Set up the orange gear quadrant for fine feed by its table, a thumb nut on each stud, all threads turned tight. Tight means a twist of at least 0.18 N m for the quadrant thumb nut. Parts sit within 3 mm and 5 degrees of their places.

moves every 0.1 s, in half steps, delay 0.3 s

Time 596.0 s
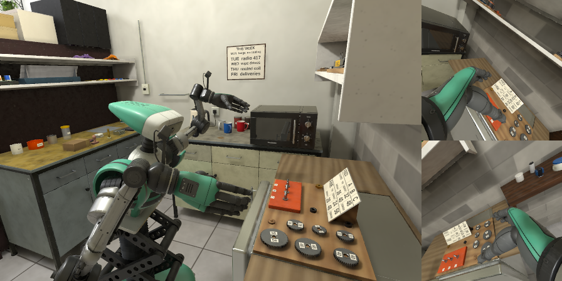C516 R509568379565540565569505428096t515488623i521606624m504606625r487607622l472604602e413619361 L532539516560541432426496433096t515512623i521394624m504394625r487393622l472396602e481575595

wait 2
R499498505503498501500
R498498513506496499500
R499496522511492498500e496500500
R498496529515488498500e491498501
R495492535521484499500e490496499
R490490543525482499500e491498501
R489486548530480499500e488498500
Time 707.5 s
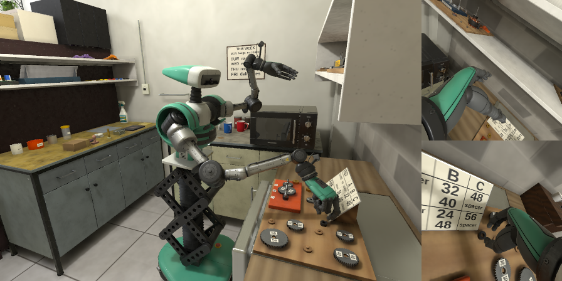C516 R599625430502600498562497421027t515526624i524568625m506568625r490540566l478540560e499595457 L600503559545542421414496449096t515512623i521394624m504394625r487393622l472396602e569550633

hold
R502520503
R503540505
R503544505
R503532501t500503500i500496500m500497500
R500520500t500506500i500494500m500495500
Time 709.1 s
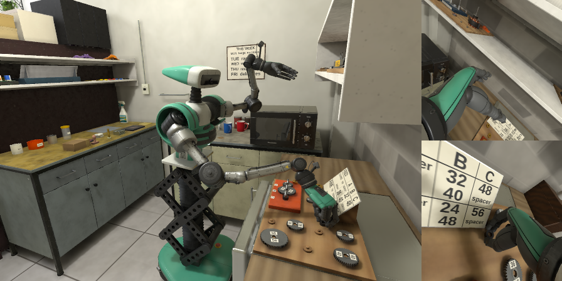C516 R600633431503600497562496421018t515529625i524560626m506563625r490540565l479539559e498597459 L600503559545541421414496449096t515512623i521394624m504394625r487393622l472396602e569550633

Rr500500497l500500498
hold
Ri499495499r500500497l500500498
R500498500
R500480500r500501497l500501498
R499462503e503486489
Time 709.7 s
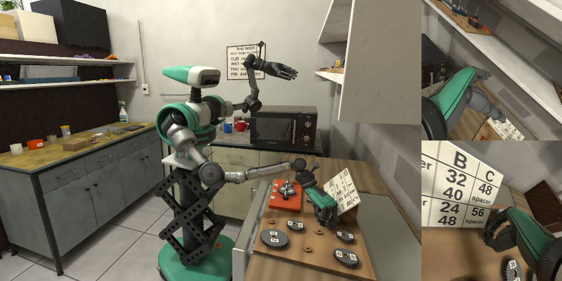C516 R600633431503600497562496421018t516529624i524560625m506563625r490540560l479540555e498597459 L600503559545541421414496449096t515512623i521394624m504394625r487393622l472396602e569550633

R497458518500498500500
R491468540499494503500r499501499l500501498
R487476573501486502500
R484478598500478500500
R479480614500472500500r500502499
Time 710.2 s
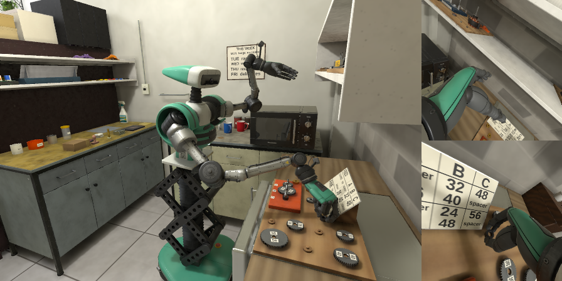C516 R600627432503600497562496422018t516529624i524560626m506563625r490541557l478541553e498596458 L600503559545542421414496449096t515512623i521394624m504394625r487393622l472396602e569550633

R478478620500470500500
R477478623501468502500
R477478623501466502500e497512511
R478478624501466502500e503510512
R480478619501470502500e510508517
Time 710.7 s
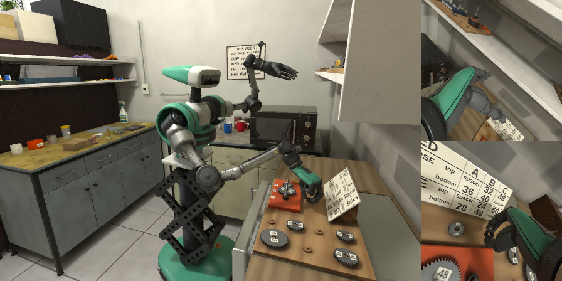C516 R595622456503600497576496435018t516529624i524560626m506563625r490543556l478541551e494601459 L600503559545542421414496449096t515512623i521394624m504394625r487393622l472396602e569550633

R480480607503476501500
R484482591503482501500
R490488562500488500500
R494492534
R498498513
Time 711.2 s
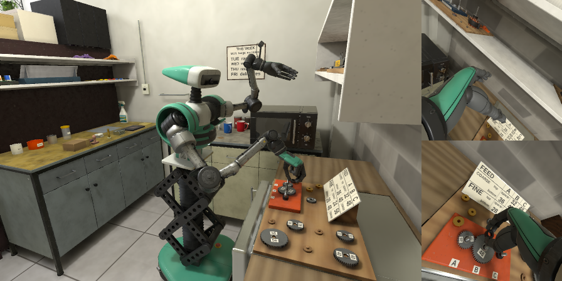C516 R589616487503600498591496458018t516529624i524560626m506563625r490543556l478541551e495604464 L600503559545542421414496449096t515512623i521394624m504394625r487393622l472396602e569550633

hold
hold
R500498500
hold
hold
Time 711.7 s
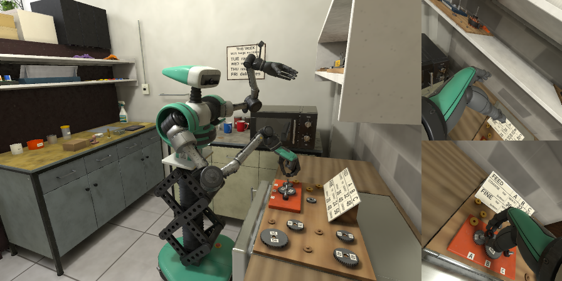C516 R588614496503600498593496462018t516529624i524560626m506563625r490543556l478541551e497605466 L600503559545542421414496449096t515512623i521394624m504394625r487393622l472396602e569550633

hold
R498512501501500502500
R498522501
R500528500
R500526500
R499526498
R500524500
